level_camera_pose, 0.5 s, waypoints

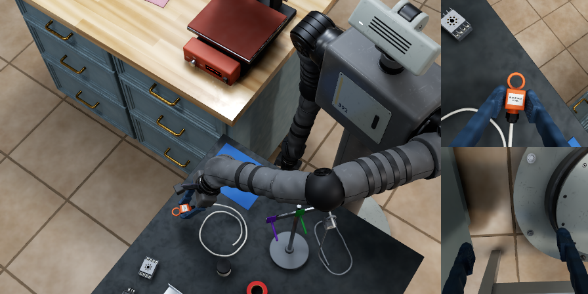R 204 2233 1071, -9 99 -8, 86 4 -51, 124. L -152 1646 696, -46 88 -8, -17 0 99, 27. Camera 2517, -2 87 48, 100 3 0
R551999518491599492586504449124 L462911424454588492483500599027

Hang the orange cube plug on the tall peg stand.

L478870397459588525538492592000
